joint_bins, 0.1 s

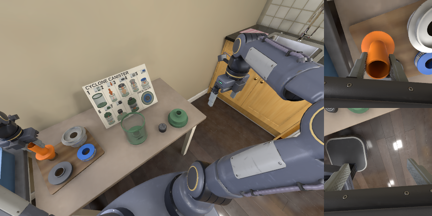R joints 29 -10 3 97 -18 84 -25, 293 -422 354, 0 0 -100, 0 -100 0, 110. L joints 16 40 -10 71 -14 62 -18, 530 432 141, 0 0 -100, 0 -100 0, 39. Torso joints 498. Base. Camera 43 -31 748, 59 -26 -76, -40 -92 0

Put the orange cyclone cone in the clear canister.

128 128 128 128 128 128 128 255 127 126 128 126 128 133 128 73 128 128 128 128
